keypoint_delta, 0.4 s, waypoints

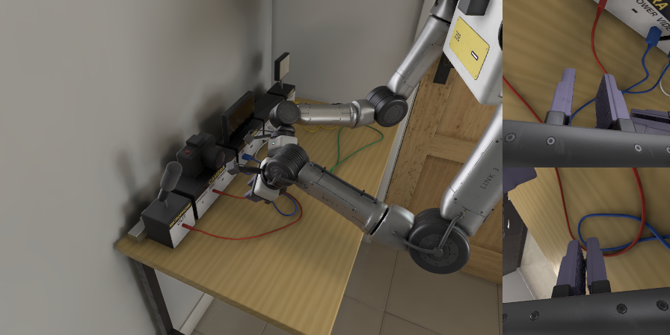R 69 633 763, -9 71 -70, -34 64 69, 6. L -7 612 672, -44 80 40, 23 -33 92, 26. Base. Camera 1493, -1 62 78, 100 2 0

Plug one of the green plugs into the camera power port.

R470512504489471481503469469 L531498518497491508503499510 B500500500
